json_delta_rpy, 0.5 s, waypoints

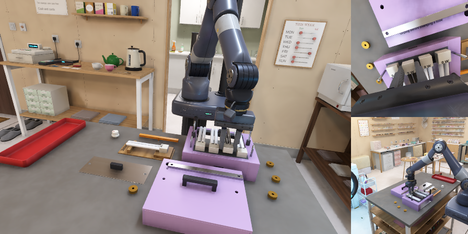R 522 162 968, -1 -1 -100, 1 -100 1, 30. Base. Camera 1094 84 1290, -91 -16 -39, -20 98 6

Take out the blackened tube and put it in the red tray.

{"arm": {"position": {"x": -0.9, "y": -13.5, "z": 58.7}, "rotation": {"roll": -0.1, "pitch": 0.0, "yaw": -3.5}, "grip": 0.13}}
